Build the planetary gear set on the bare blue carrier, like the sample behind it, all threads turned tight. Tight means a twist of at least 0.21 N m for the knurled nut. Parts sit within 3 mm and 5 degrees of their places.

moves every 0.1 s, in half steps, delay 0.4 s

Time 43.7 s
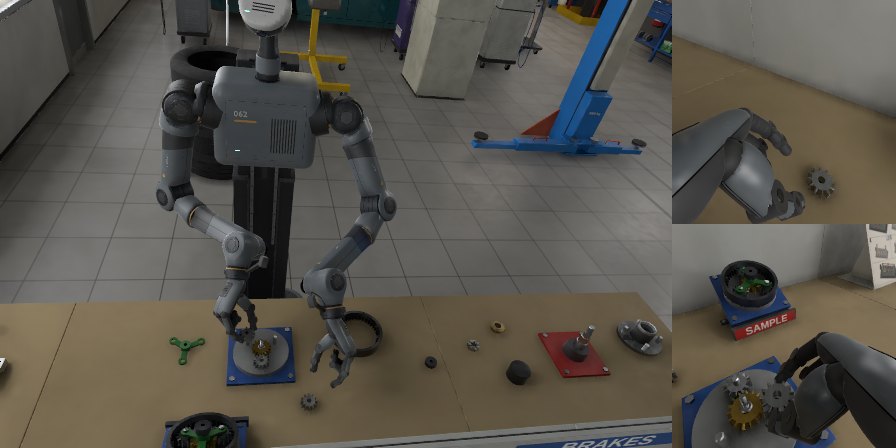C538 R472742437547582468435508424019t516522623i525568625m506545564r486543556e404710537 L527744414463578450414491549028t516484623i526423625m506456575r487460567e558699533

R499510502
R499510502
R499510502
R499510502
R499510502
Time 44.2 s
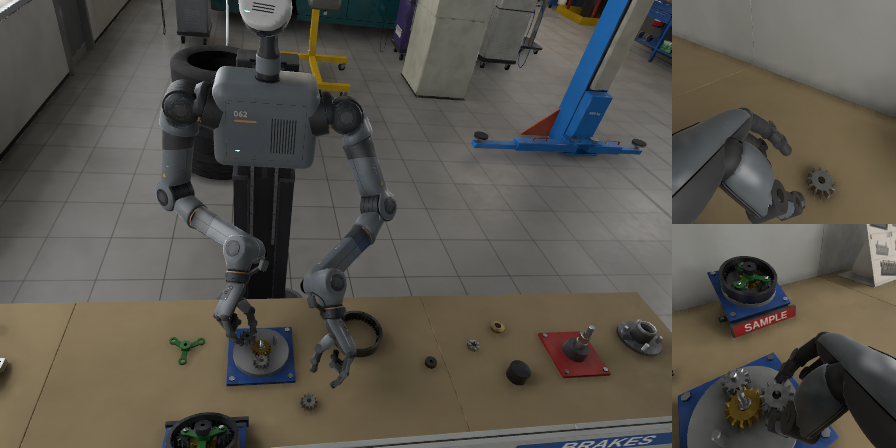C538 R472745437547582468435508424018t517522623i525568625m506545564r486543556e404710537 L527744414463578450413491549028t516484623i526423625m506456575r487460567e558699533

R500508500
R500508500
R499510502
R499510502
hold
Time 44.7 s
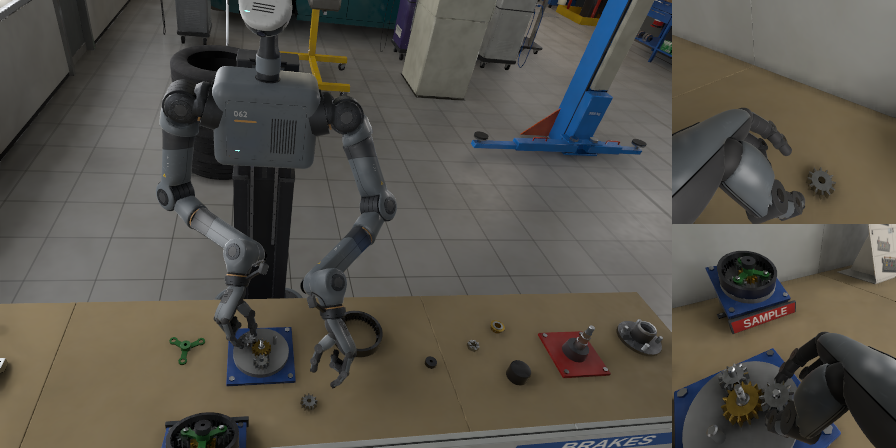C538 R472748437547582468435508424018t517522623i525568625m506545564r486543556e404710537 L527744414463578450413491549028t516484623i526423625m506456575r487460567e558699533

hold
hold
R500500500
hold
hold
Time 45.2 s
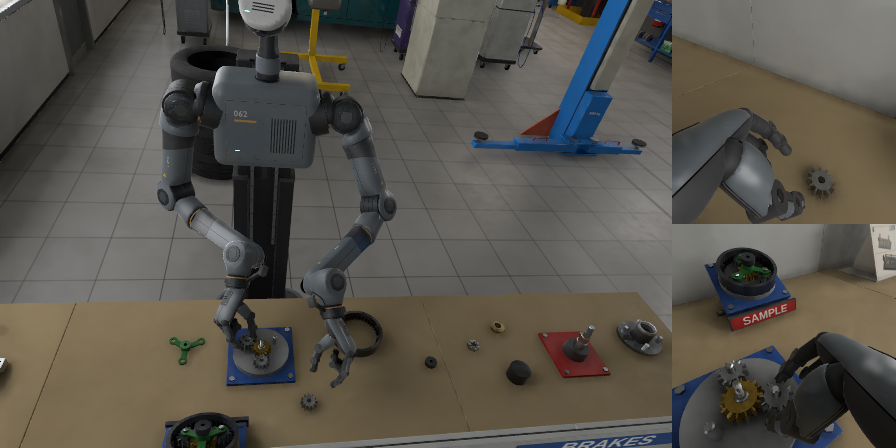C538 R472750437547582468435508424018t517522623i525568625m506545564r486543556e405710537 L527743414463578450414491549028t516484623i526423625m506456575r487460567e558699533

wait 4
R500500500
Rt502510498i499489497 L497502496t500504500i500496500
Rt501503499i500497499 L489508483t500505500i500495500
Rt500499500i500501500 L479516471
Rt500499500i500501500 L476524465498498499500
Rt500498500i500502500 L476528465
Rt500498500i500502500 L480530474
Rt500494500i501507500m500499502r500499502 L487528482
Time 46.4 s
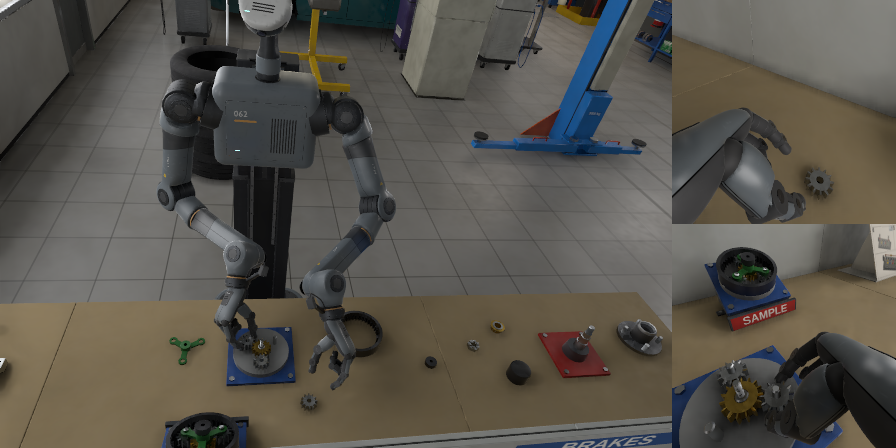C538 R472750437547582468435508424019t517521623i526569625m506545564r486543556e405710537 L526744412463578450414491549032t516487623i527420625m506456575r487460567e557699531

Rt500494500m500500506r500499505 L492524489
Rt500496500m500500506r500500506 L496518495
Rt500501500i500501500m500500506r500499505
Rt500502500m500500505r500499505
Rm500499505r500499504 L500500500
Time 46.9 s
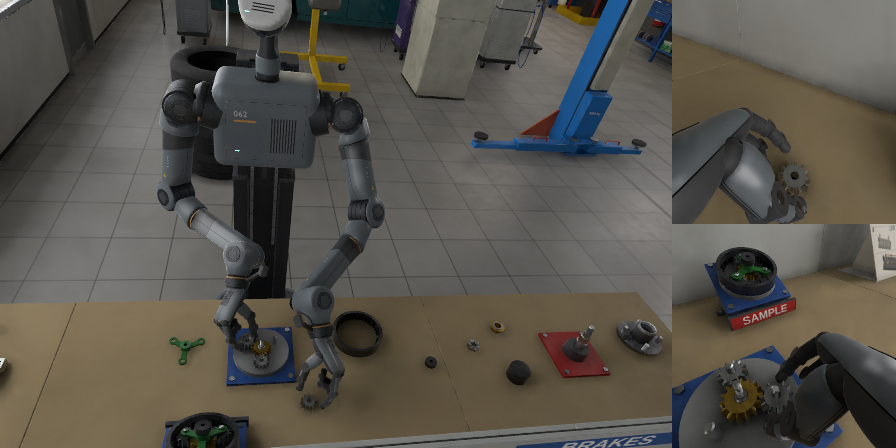C538 R472750437547582468435508424025t517518623i526573625m506545564r486542556e405710537 L520752404464578449413491549035t516489623i527418625m506456575r487460567e549699524

Rr500499503
Lt501495500i500503500
Rr500500501 L500502500t500490500i499509500
L500504500t500487500i499512500
Lt500489500i499512500
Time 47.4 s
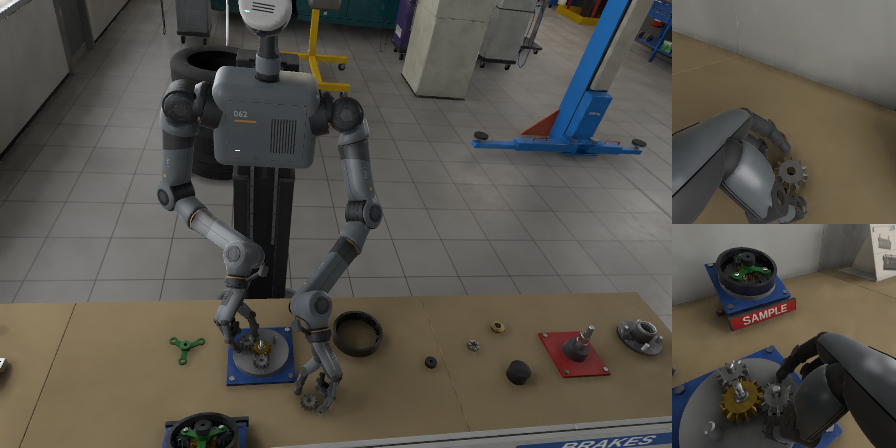C538 R472750437547582468435508424029t517516623i526577625m506544573r487541565e405710537 L520754404464578449413491549035t516489623i527418625m506456575r487460567e547699523

Lt500501500i500501500
Lt501499499i500503499m500500499r500500499
Lt501492498i499509497m500500497r500500497
Lt501486498i499513497
L500500500m500500497r500500497
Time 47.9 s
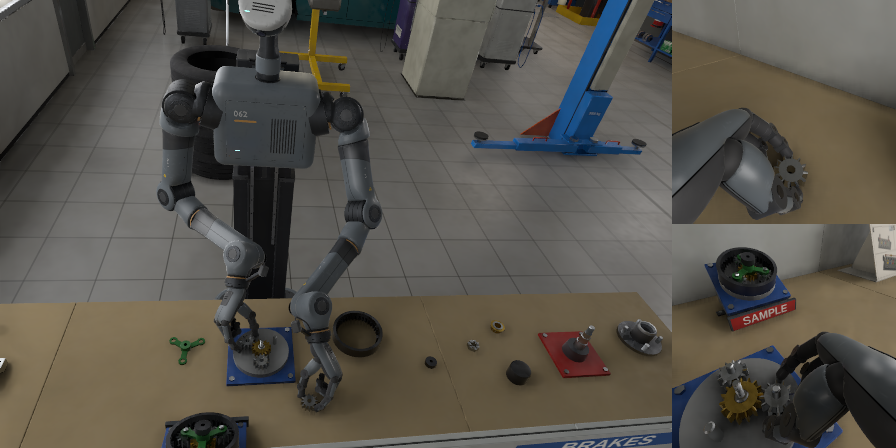C538 R472750437547582468435508424028t517516623i526577625m506543575r487540567e405710537 L520755404464578449413491549019t516478624i526429625m506456575r487460567e547699523

Lt501490499i499509499m500500497r500500497
Lt501495499i500505499m500500497r500500497
R500498500 L500498500m500500497r500500497
R500494500 L498486504m500500497r500500497
R497486501 L493470510m500500497e517498507
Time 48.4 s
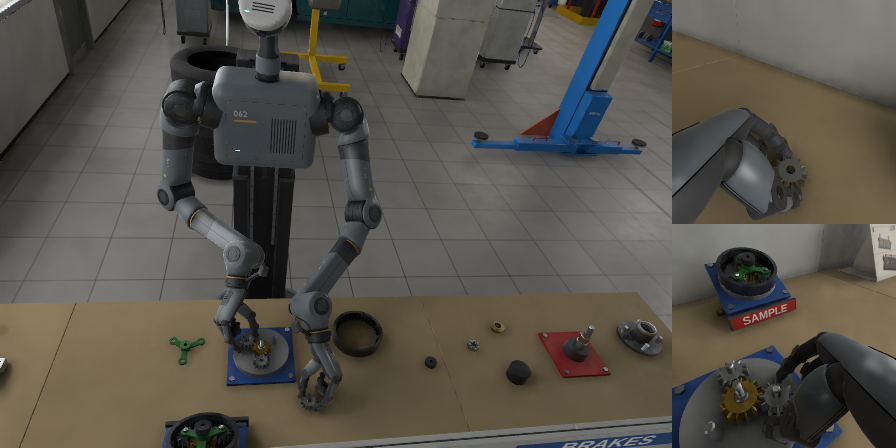C538 R472750437547582468435508424028t517516623i526577625m506543575r487540567e405710537 L520755403464578449413491549018t516477623i526430624m506456571r487460563e547699523

R494470503 L484458523500504500500
R487458504 L474454541500510500500m500499498r500499499
R478454504500492500500 L462456559501518498500t501493499i499507499m500499498r500499499
R469454504500482500500 L451460572501522498500t501491498i499509498m500499498r500499499
R452452506499474497500e430484504 L445468580501524498500t502490498i499510498r500499499e534500547
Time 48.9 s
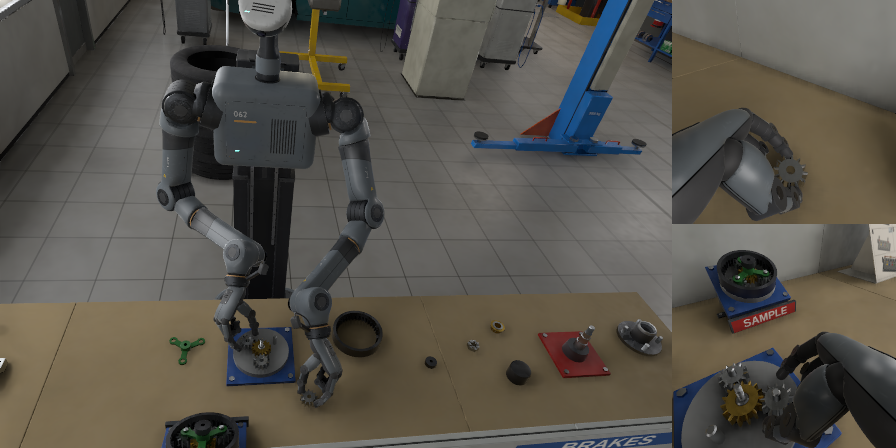C538 R472748437547582468435508424028t517516623i526577625m506543575r487540567e405711537 L519751405464578449413492549019t516478623i526429624m506456566r487460559e548699523

R439452509499468497500 L444474581500526500500t502488498i499512497r500499499
R432456510499464497500 L447482576502524501500t503487498i499513497r500499499
R429464511499466497500 L454490566503520499500t503486497i499514496r500499499
R425470510499466497500 L460498556500516500500
R424478512499464497500e397430507 L471502543500510500500e507500522
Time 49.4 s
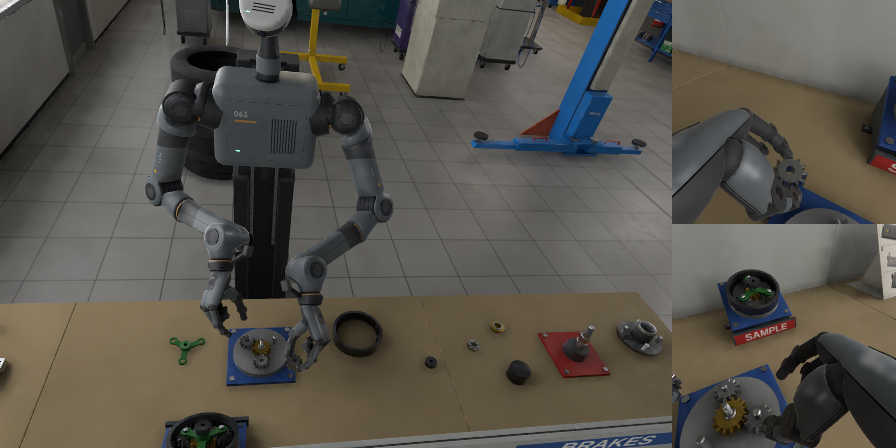C538 R463735439552582475447509416028t517516623i526577625m506543575r487540567e395709539 L507740423456579457423492564019t516477623i526430625m506455564r487458558e556700534

R424486512499464497500e398416506 L480508530e502500513
R426496513499466497500e408408504 L486510518
R437510512499470497500 L493508510
R452522509501476498500
R473526504501486498500
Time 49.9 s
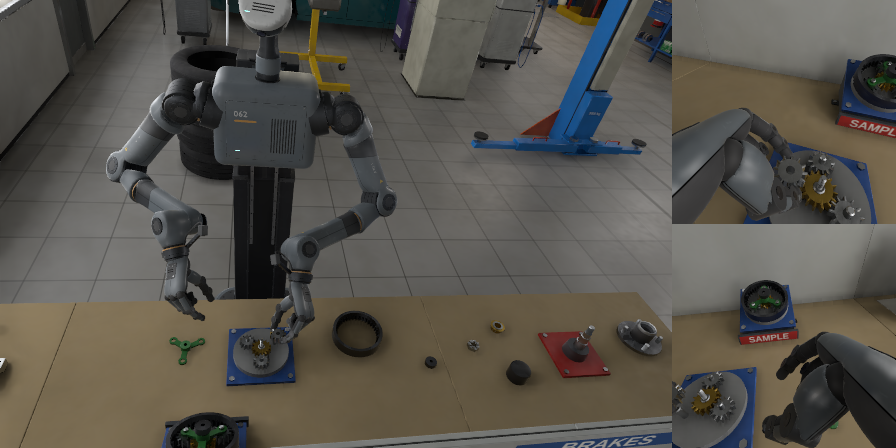C538 R443726442559580494478509403028t517516623i526577625m506543575r487540567e369696542 L496739439451579464433492574018t516477623i526431624m506455564r486457557e560701544

R490524502501494498500
R499514502
hold
hold
L500500500
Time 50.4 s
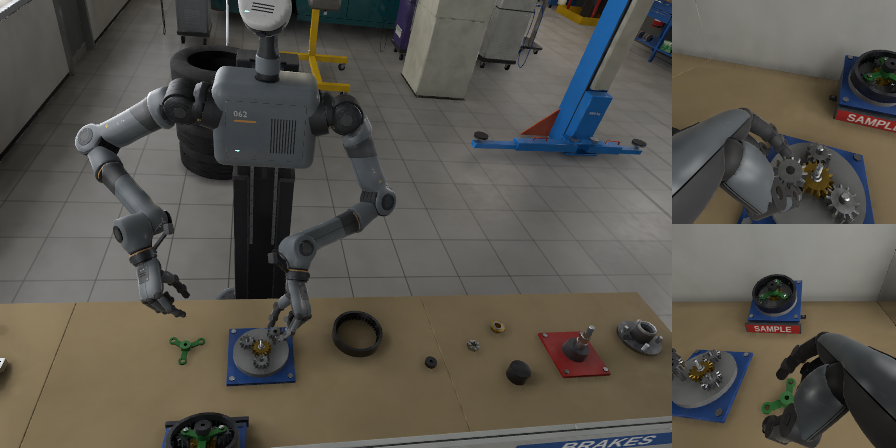C538 R430730445561579507500508400028t517516623i526577625m506543575r487540567e352676541 L494740441451579465433492574018t516477623i526431624m506455564r486457557e560701545

L500504500
L502506501
L502508501
L500510500
L500510500
L500510500
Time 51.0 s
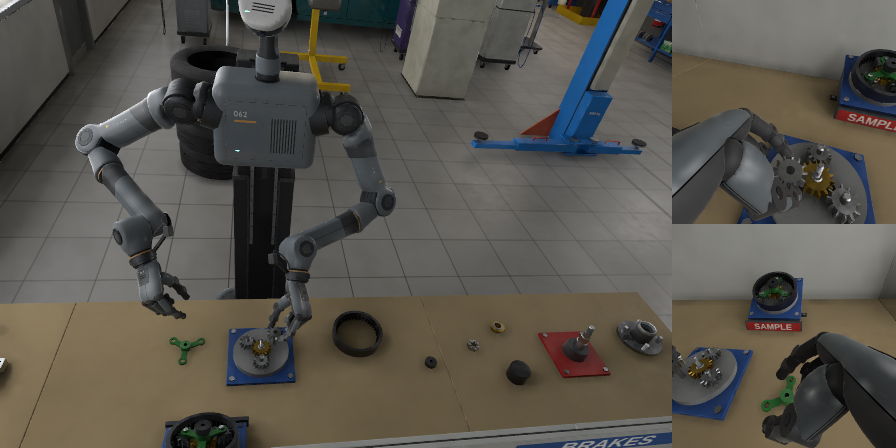C538 R430731445561579507500509400028t517516623i526577625m506543575r487540567e352677541 L494741441451579465433492574018t516477623i526431624m506455564r486457557e560701545

L500508500
L502510501
L502510501
L500510500
L500510500
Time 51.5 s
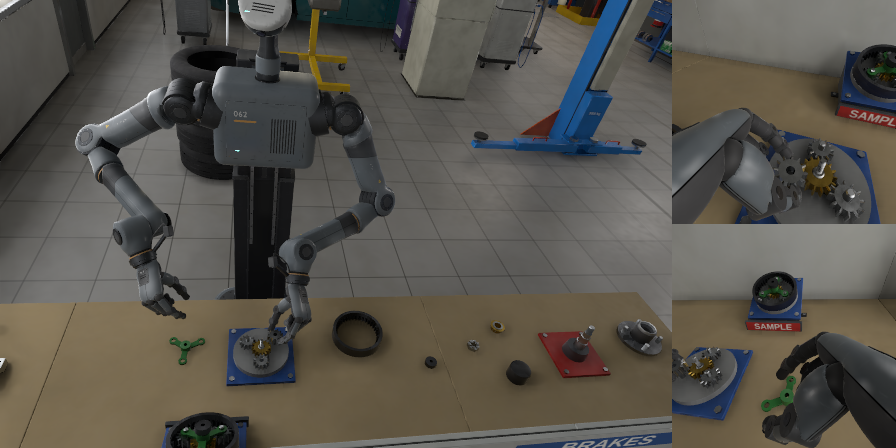C538 R430731445561579507500509400028t517516623i526577625m506543575r487540567e352677541 L494744441451579465433492574018t516477623i526431624m506455564r486457557e559702546

L500508500
L500508500
L500510500
L500510500
L500508500
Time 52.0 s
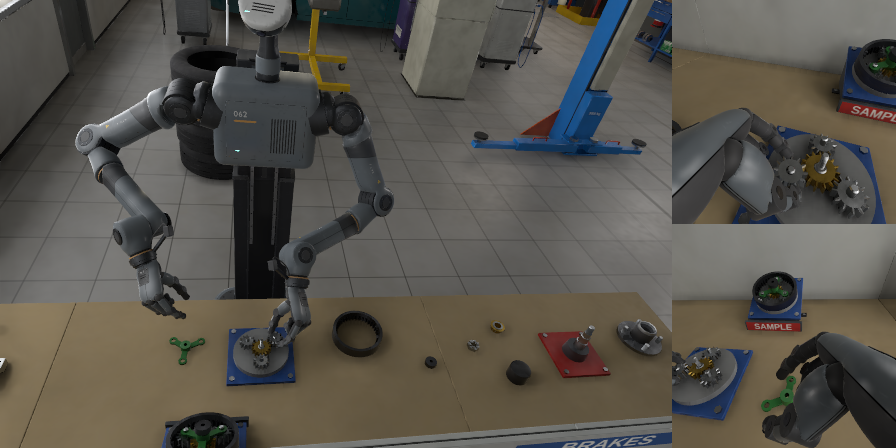C538 R430731445561579507500509400028t517516623i526577625m506543575r487540567e352677541 L495747441451579465433492574018t516477623i526431624m506455564r486457557e558702546

L500504500
hold
hold
R523502503499496502500t500503500i500497500 L500504500t502490498i499509498
R548502507498492504500t500505500i500495500 Lt501497500i500503500
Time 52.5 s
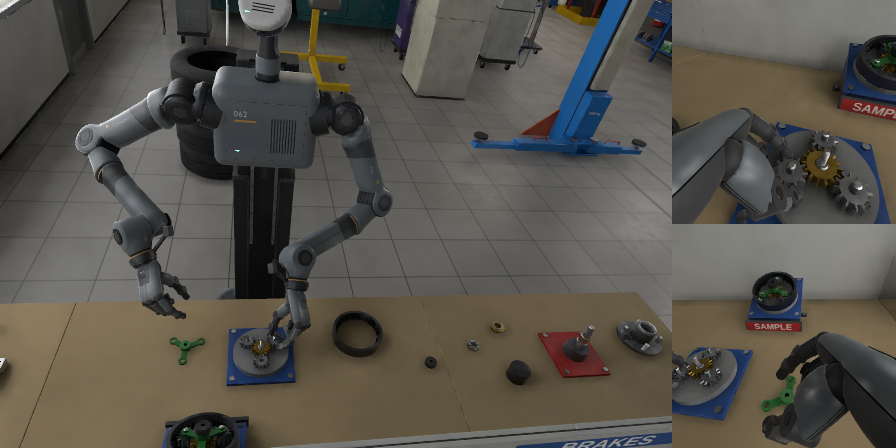C538 R430731445561579507500509400028t517516623i526577625m506543575r487540567e352677541 L494749440451579465433492574018t516477623i526431624m506455564r486457557e557703546

R570502512498488504500i500495500 L502502501t500501500i500499500
R587502516498486504500t500504500i500495500 L500498500t499501500i500499500
R597500517497484505500t500503500i500495500 L500488500t499502500i500499500e507494495
R603498519497484505500t500503500 L500478500t500502500i500498500
R603498519497484505500t500499500i500499500 L509466500t500505500i500495500m500501502r500501502
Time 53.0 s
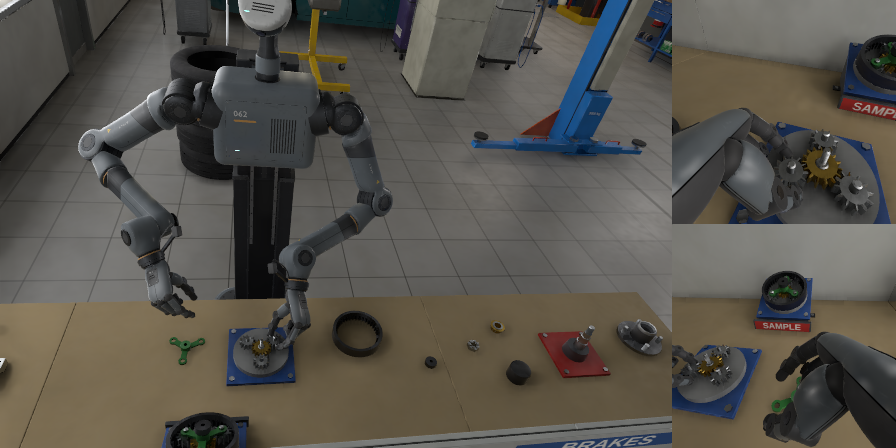C538 R437731446560580509504508400023t517519623i526574625m506543575r487540567e354680540 L494749441450579465433492574019t517478623i526430625m506455564r486457557e557703546

R603498519497482505500t500504500i500495499m500500499r500500499 L521456504m500501505r500501505
R603496519497482505500t500501500i500499500m500501500r500499500 L542452506501500498500t500503500m500500506r500501505
R604496520497484505500t500503500i500497500r500499500 L565452509502500496500m500500506r500501505e551470515
R603498519496484507500t500501500i500502500m500500501r500500501 L582458511505498496500m500500506r500501505e560462520
R605500519497482505500i500502500 L593466512505498494500r500501504e560456524
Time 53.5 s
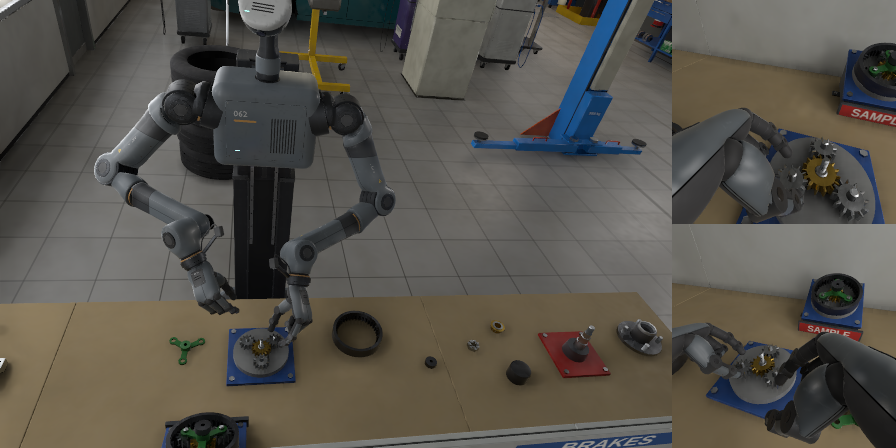C538 R464732451554583516518507402018t517522623i525568625m506543575r487540567e366691531 L496743441451579465433492574025t516482623i526425625m506456565r487458558e559702546

R603502519497484505500 L597474512505498494500m500500503r500501503e555454529
R601502519497484505500 L597482512505498494500e552450529
R601502519497484505500 L597488512504496493500e550448530
R602506521497484505500 L600492511505496491500
R600512520497484505500 L602498512506498492500
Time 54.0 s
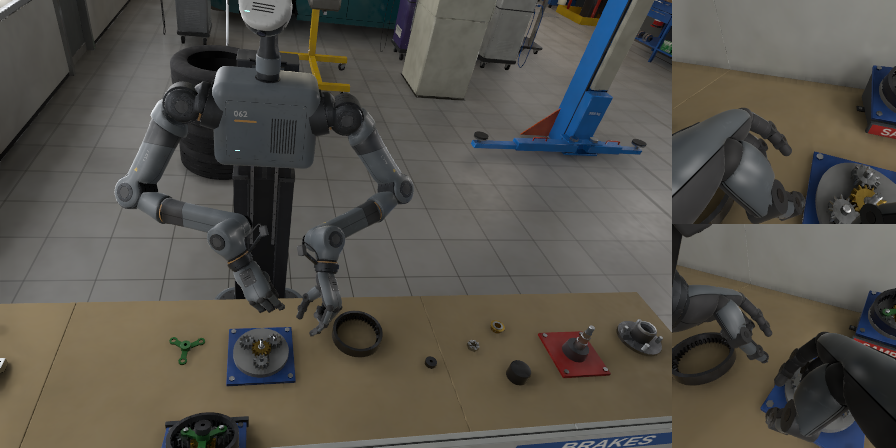C538 R492732457546586522534506406015t517524624i525568625m506544575r487540567e384699518 L516732444454582466432492573028t516484623i526423625m506456574r487459565e572693551

R592516518497484505500e574492466 L600502511505498494500
R577522517498486504500e563490474 L596512511504498493500
R558526514499490502500 L589518510504498493500
R534526509 L573524507505498494500
R516522504498498499500 L555530504505498496500
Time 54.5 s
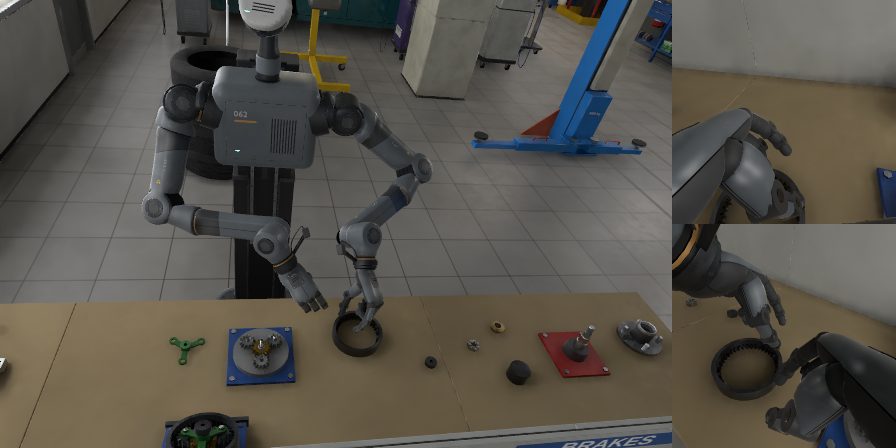C538 R520734462537589526547506412015t517524624i525568625m506544575r487540567e405701508 L544730447460587470430493571028t516484623i526423625m506456575r487460566e585679559

R505514503 L530530502502498496500e500500500
L512524499
L501514498
hold
hold
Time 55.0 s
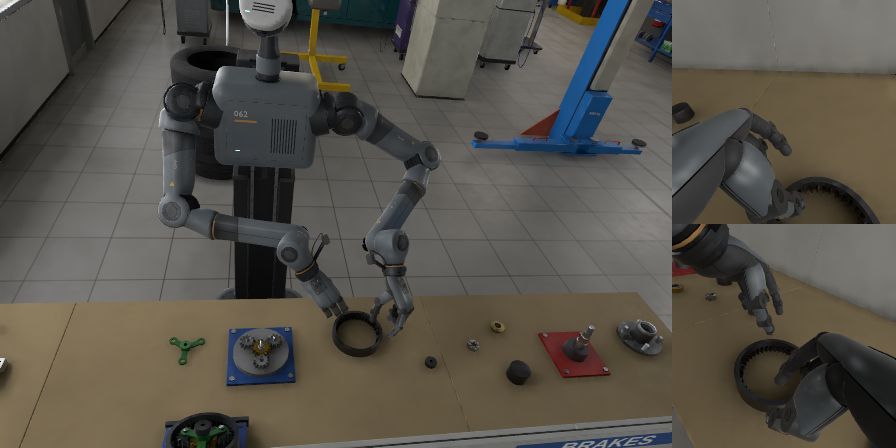C538 R531741465534590528553506416015t517524624i525568625m506544575r487540567e417700504 L564737449465590472428493569028t516484623i526423625m506456575r487460566e590671564

hold
R508514497 L495512493t501495500i500505500
R517528498 L489526483
R519536499 L488534480
R514536498500502500500 L488536485t500496500i500504500
R510534503 L491532491i500504500
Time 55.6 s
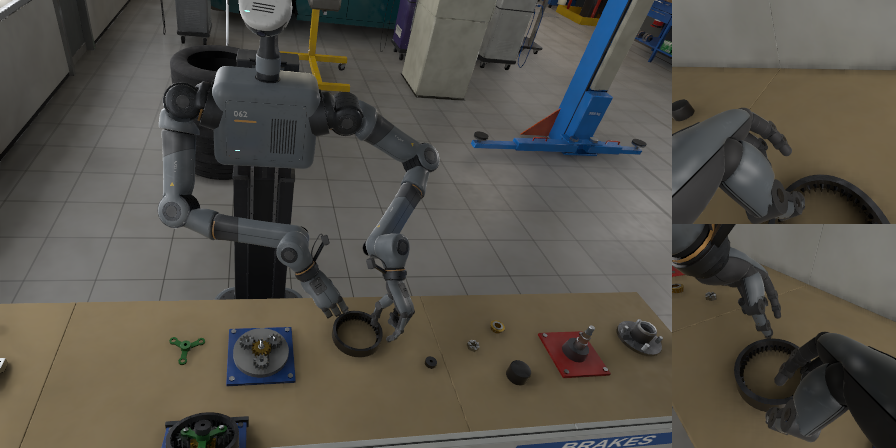C538 R531741465534590528553506415015t517524624i525568625m506544575r487540567e417700505 L565739449466590472428494569028t516484623i526423625m506456575r487460566e589672564

R506528505 L494528495t500497500
R504520505 L496522495
R502516501 L496514498t500493499i499507499m500500498r500500499
L498508499t500501500i500501500m500501500r500500501
Lt500495499i499505499m500500499r500500499
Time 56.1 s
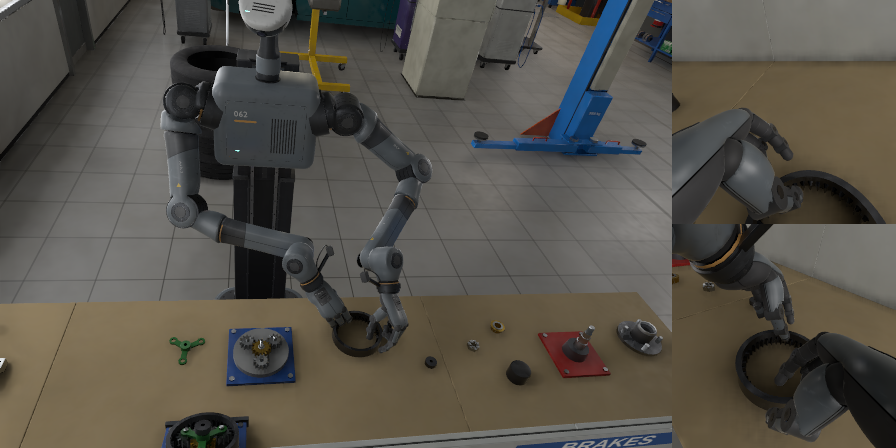C538 R535751465534590528552506415015t517524624i525568625m506544575r487540567e422701506 L562748445466590472428494569018t517478623i526431625m506456575r487460566e585680560

Lt500502501i500497501m500500501r500500501
hold
Rt500503500i500498500 Lt500500501i500500501
Rt500505500i500496500 Lt500495500i500505500
Ri500495500 Lt500494500i499506500
Rt500504500i500495500 Lt500494500i500506500
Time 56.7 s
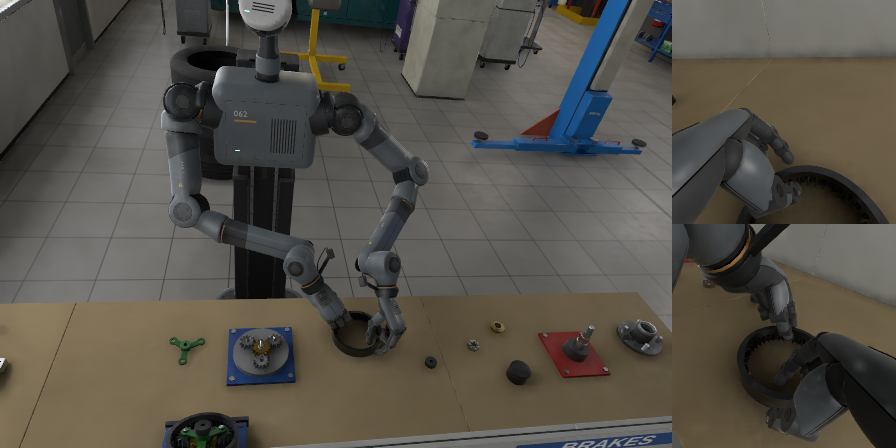C538 R536753465534590527553506415015t517524624i525568625m506544575r487540567e423701507 L561751445466590472428494569014t517475624i525434625m506456574r487460567e583682559

Rt500504500i500495500 Lt500495500i500506500
Ri500495500 Lt500495500i500506500
R500504500502500501500t500504500i500495500 Lt500495500i500507500
Rt500504500i500495500 Lt500495500i500507500
Rt499500500i500495500 Lt500494500i500502499
Rt500504499i500496499m500500499 Lt500495498i499508497
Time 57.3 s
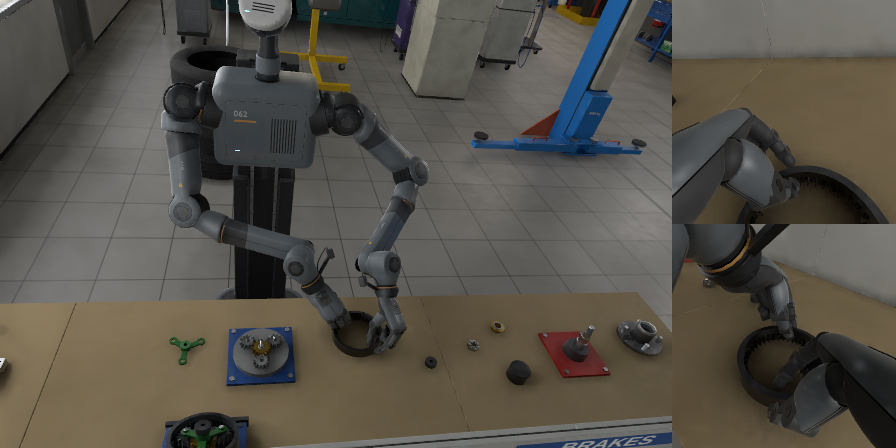C538 R536753465534590527553506415006t517530624i525562625m506544575r487540567e423701507 L561751445466590472428494569003t517468624i525441625m506456575r487460567e583682559

Rt501509497i500492496m500500497r500500498 Lt502486495i499516493m500500498r500500498
Rt501507498i500494497r500500497 Lt502478491i498523489m500500497r500500497
Rt501509498i500494498m500500497 Lt503474489i498524487
Ri500496499m500500498r500500498 Li498523488m500500497r500500497
Rt501510498i500495499m500500498r500501498 Lt504476490i498524487m500500497r500500497
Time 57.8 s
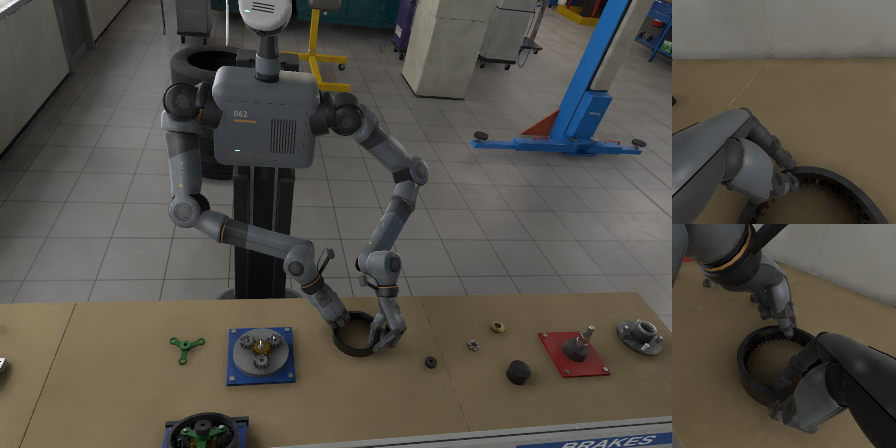C538 R536753465534590527552506415001t517532624i524557626m506544575r487540567e424701507 L561751445466590472428494569000t517465625i524446626m506456575r487460567e583682559

Rt501511497i500494498m500500498r500501498 Li498525487m500500497r500500497
R498504499t501512496i500493497m500500498r500501498
R498502499 L500498500m500500497r500500497
R498494499t501513496i499491496m500500498r500500498 L500490500
R496482498t501514496i499490496 L498478499
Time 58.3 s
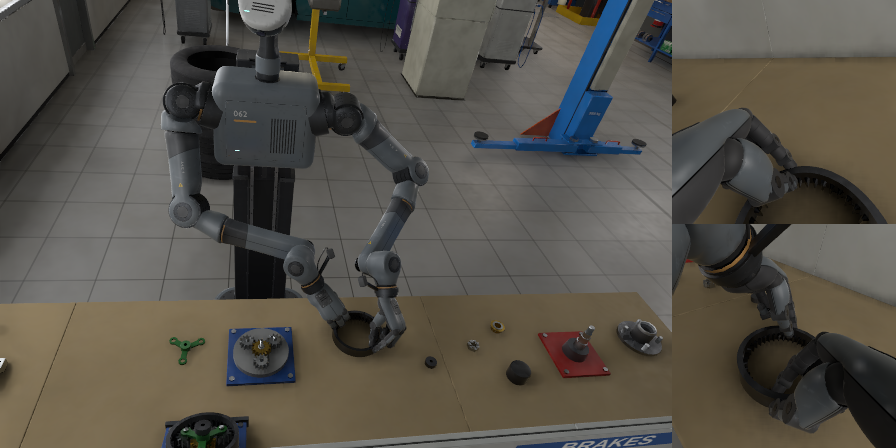C538 R536753465534590527553506415000t517534624i524552623m506544571r487540563e423701507 L561751445466590472428494569000t516463623i524446626m506456570r487460563e583682559

R492464498t502515495i499488495 L492460498m500500497r500499498e515478497
R486450497t503516495i499486494m500500499r500501499 L486450497
R474440493t503517494i499485493m500500498r500501499e470490480 L474442493
R462436487t503518494i499484493 L464436488500500500500m500499499r500499499
R448440480500498500500t503519493i499483491r500500499 L450438483
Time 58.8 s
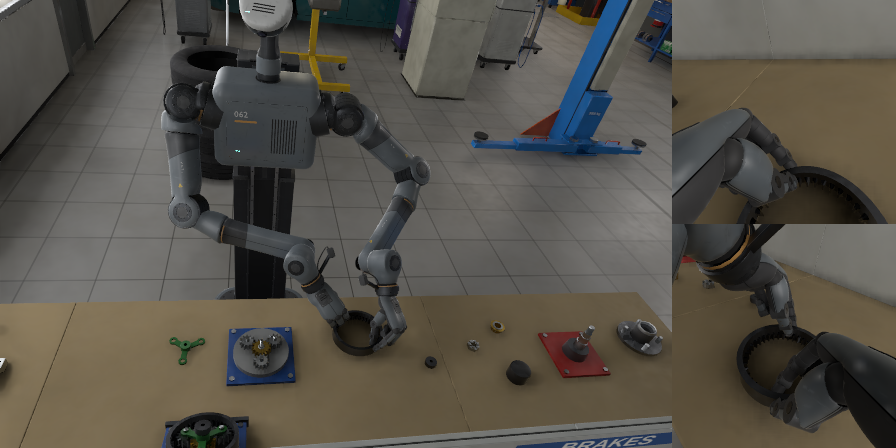C538 R535751465534590528552507415000t516535624i524553624m506544568r487541560e423701507 L561749444466590472428494569000t516463623i524446626m506456566r487460559e584681559

R438448477t503520493i498482491m500501499r500500499 L439446479500500500500
R430456475500496500500t503521492i498481490r500500498 L431456477
R425464475 L427462476500500500500e480522451
R422470473t504523491i498479489m500500499 L423470476e474524446
R420478472 L423476476500500500500e468526445
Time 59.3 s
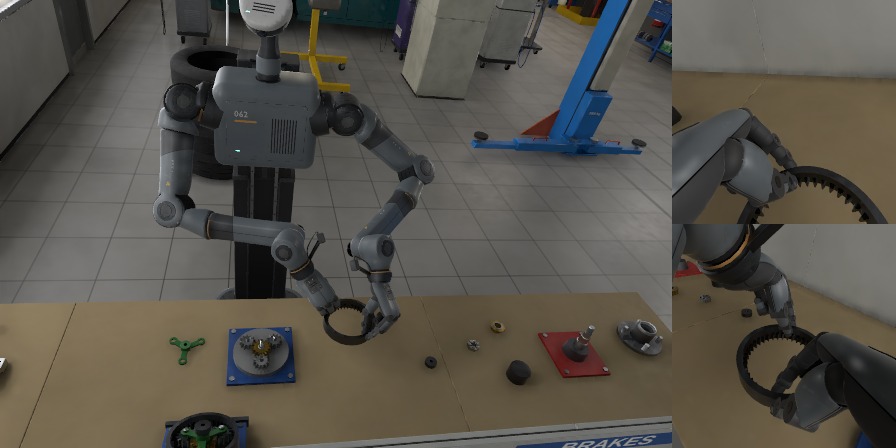C538 R526736461534590527553506415000t516535623i524553624m506544566r487542559e414699503 L552734441466590472427494568000t516463623i524446625m506455564r487458557e586678556

R421484470500498500500 L422482473e461526446
R421490470502496501500 L419488474499500502500e456526446
R420496472 L421496475500498500500e452524446
R418504471500498500500 L421502475e449522446
R421510470500498500500t505523491m500500499r500501499 L421508475e447520450
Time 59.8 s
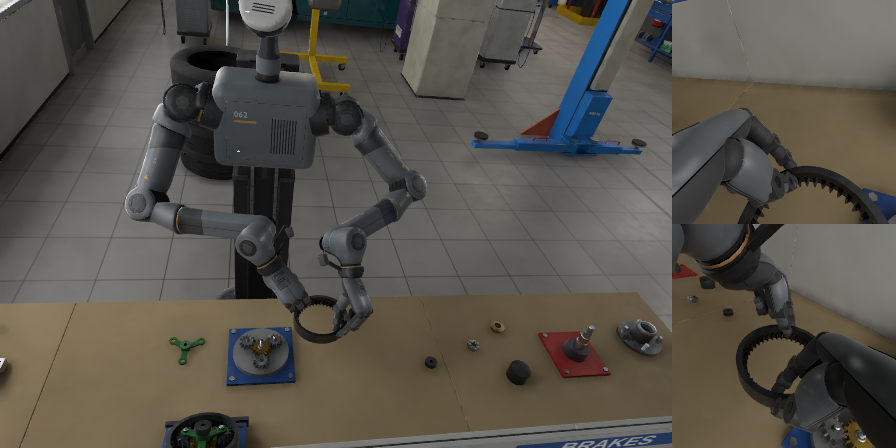C538 R505728454534590528554506416000t516535623i524552624m506545565r487542557e397696502 L532726434467590472426494567000t516463623i524446625m506455564r487458557e579685543

R424516472 L424516476499500502500e447518454
R434524475500498500500 L432524478e451514463
R443532479 L444530482e457510471
R460534486 L459534488e466508482
R473534491 L474534493e475508492
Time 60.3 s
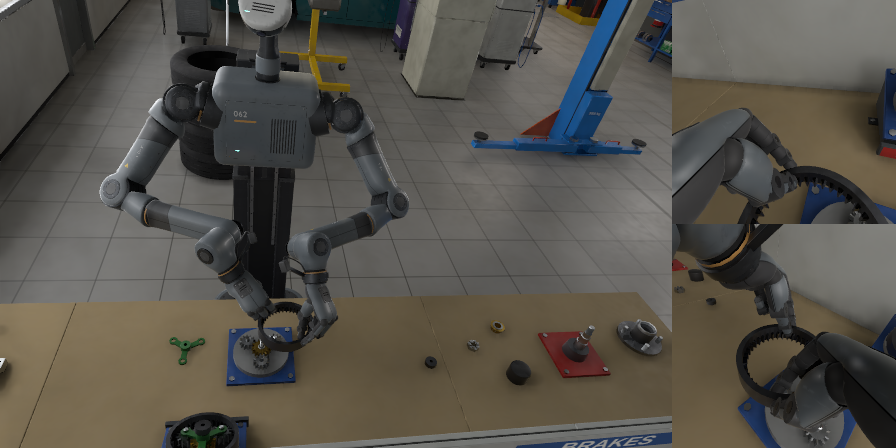C538 R483729446533590529555506417000t516535624i524552624m506545564r486543557e381690504 L510727426467590472425494566000t516463623i524446626m506455564r487458557e566692528

R487528495 L487528500e486506497
R496520498 L496520503e496504500
hold
R502500501
hold
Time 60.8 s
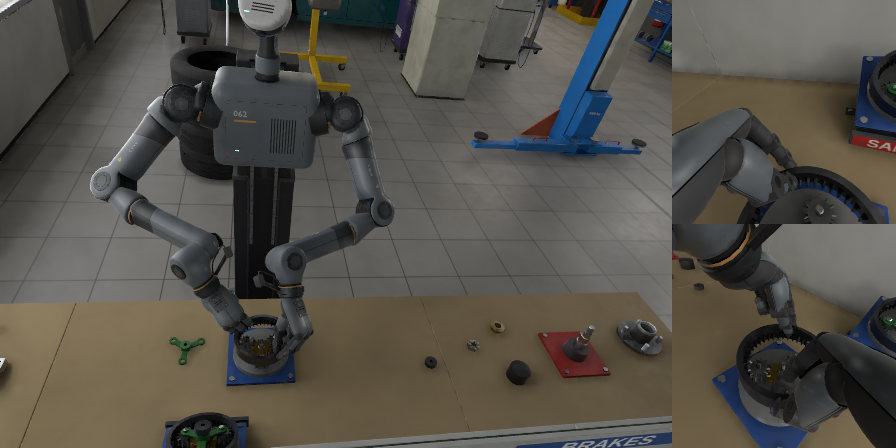C538 R471739441533590529556506417000t516535624i524552624m506545564r486543556e374687507 L498736421467590471425494566000t516463623i524446625m506455564r487458557e555695521

L500498504500500500500
hold
hold
R502496501 L501498503
R502498501 L501500503
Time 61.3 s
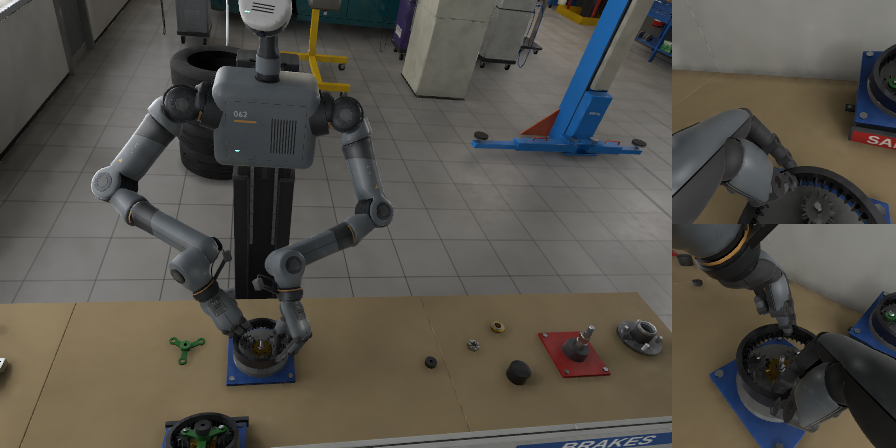C538 R471741441533590529556506417000t516535624i524552624m506545564r486543556e375688508 L498738421467590471425494566000t516463623i524446625m506455564r487458557e554695521

R501502503 L500504504t505477491r500499500
R503504504 L502506505
R503506504t506523491i498478488 L502506505
R502506501 L500506504
R500508500 L500508504
R499512502 L498510504
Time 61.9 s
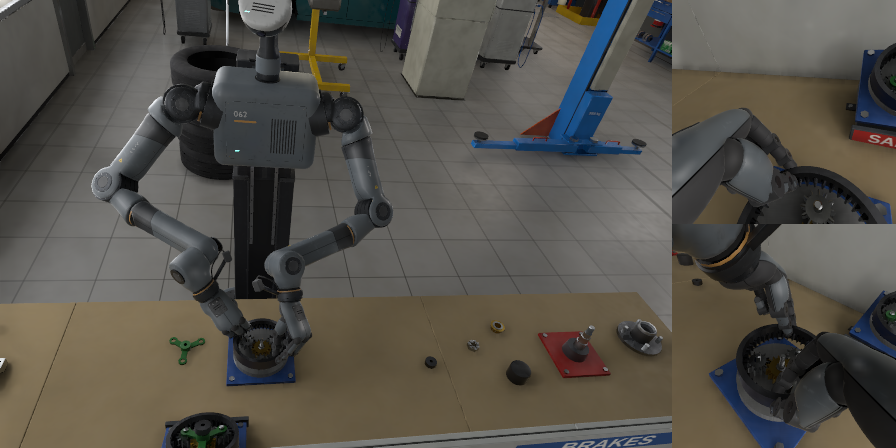C538 R471742441533590529556506417000t516535624i524552624m506545564r486543556e375688508 L498739421467590471425494566000t516463623i524446625m506455564r486458557e554695521

R499498502 L499494502
hold
R500498500
hold
hold
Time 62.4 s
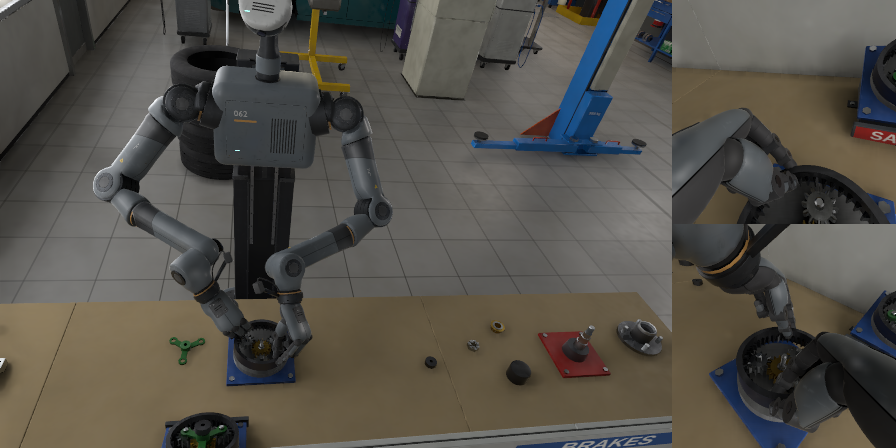C538 R471742441533590528556505417000t517534624i524552624m506545564r486543556e375689508 L498741422467590471425494566000t517462623i524446626m506455564r486457557e553696522

hold
L499498502
R499500502 L498500504
R499502502 L498502504
R500506500 L499504502
R500510500 L499506502
R500498500500500500500 L500496500
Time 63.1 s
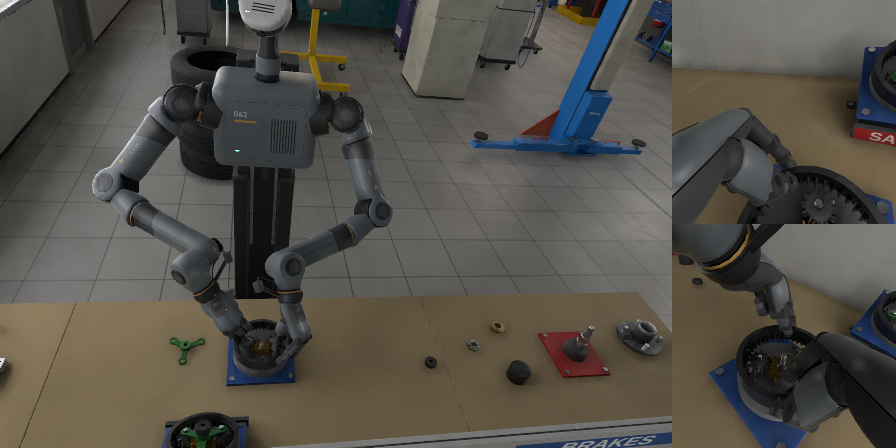C538 R471742441533590529556506417000t517534624i524552624m506545564r486543556e375689508 L498740422467590471425494566000t516463623i524446626m506455564r486457557e554696522

L499494502
R500498500 L499496502
hold
hold
hold
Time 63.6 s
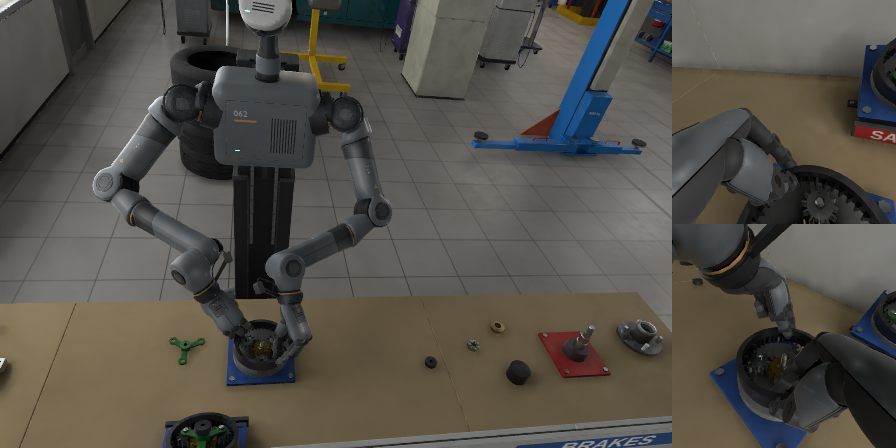C538 R471742441533590529556506417000t517535624i524552624m506545564r486543556e375689508 L498741422467590471425494566000t517463623i524446626m506455564r486457557e553696522

hold
R500500500500496500500 L498498504500500500500
R498500499500494500500 L500498504500496500500
R497500496500494500500 L502500505500496500500
R497502496500494500500 L500500504500496500500
R497504496 L500502504500496500500
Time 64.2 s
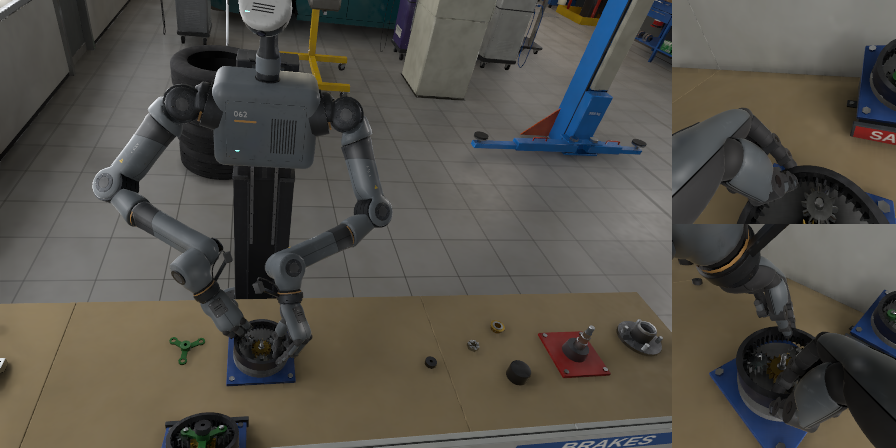C538 R471742441533590529556506417000t517534624i524552624m506545564r486543556e375689508 L498741422467590471425494566000t517463623i524446626m506455564r486457557e553696522

R498508499 L499506502
R498512499 L499508502
R498498499 L500498500
hold
L500496500
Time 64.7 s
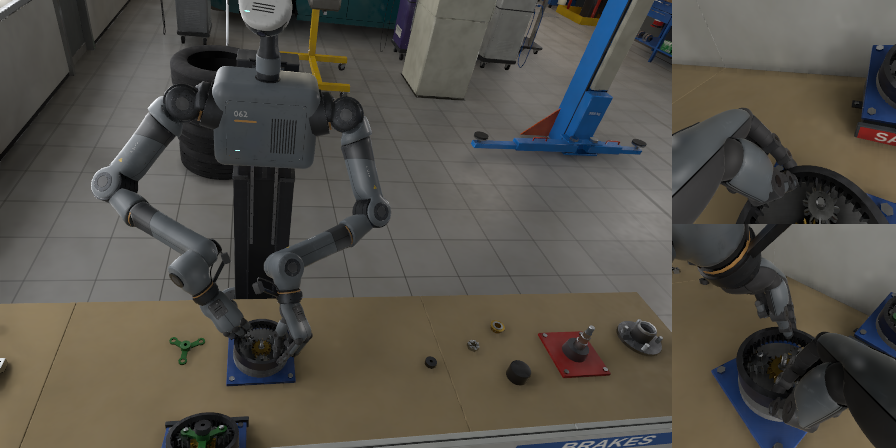C538 R471742441532590530559506420000t517534624i524551624m506545564r486543556e375687506 L498741422468590470422494563000t517462623i524446626m506455564r486457557e552697522

hold
hold
hold
hold
R500498500500502500500 L497498501500504500500
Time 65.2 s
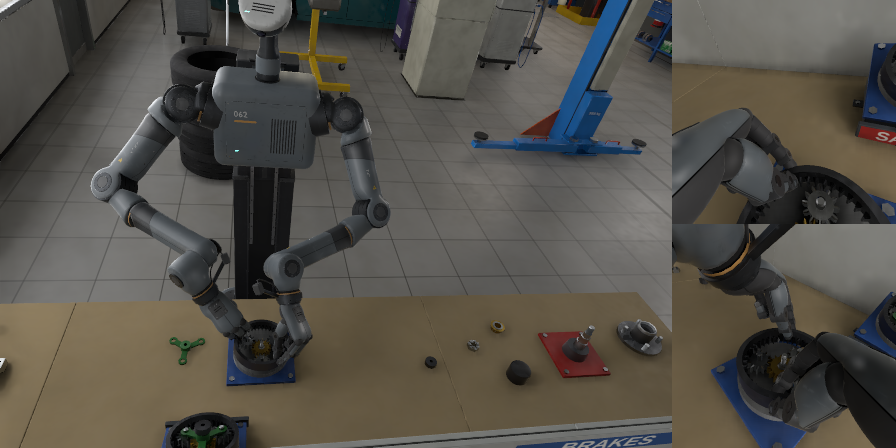C538 R471742441532590530559506420000t517534624i524552624m506545564r486543556e375687506 L498742422468590470422493563000t517463623i524446626m506455564r486457557e552697522

R501498503500504500500 L496498500498506499500
R503500504500504500500 L496498500498506499500
R503500504500504500500 L496498498500506500500
R503500504500506500500 L496500498500506500500
R503500504500506500500 L497498501500508500500
